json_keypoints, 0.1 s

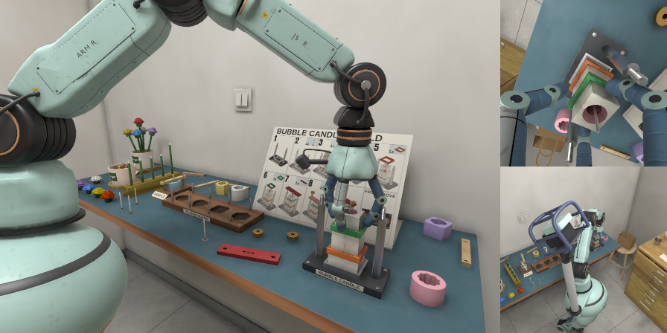R 48 -589 932, 0 0 -100, 87 -49 0, 53, tips 0 -29 146, 32 20 147, -33 20 147. Base. Camera -466 -466 1174, 96 13 -26, 13 -99 -2
{"arm": {"points": [47.8, -589.6, 1052.0, 15.9, -571.0, 932.0, 79.8, -607.1, 931.9], "thumb": [0.0, -28.7, 146.4], "index": [31.6, 19.8, 147.2], "middle": [-32.6, 19.8, 147.5]}, "base": [0.0, 0.0, 0.000]}

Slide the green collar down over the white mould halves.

{"arm": {"points": [51.9, -592.7, 1062.0, 12.2, -569.6, 942.1, 91.5, -614.4, 941.8], "thumb": [0.0, -40.9, 146.4], "index": [36.6, 21.8, 146.2], "middle": [-40.2, 24.2, 146.5]}, "base": [-0.1, -0.1, 0.000]}
